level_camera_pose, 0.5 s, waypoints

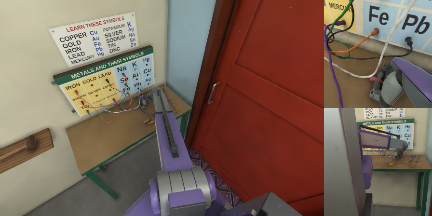R -172 860 784, -33 90 -29, -56 6 83, 0, tips 19 34 104, 19 58 102, 6 36 87, -8 32 78, -18 32 70. Base. Camera 855, 0 74 67, 100 0 0
R457715446467590471444506583000t500500500i500500500m500500500r500500500l500500500 B500500500

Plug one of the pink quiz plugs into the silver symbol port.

R457716446467590471444506583000t499510496i501492497m500498494r500499495l502499495
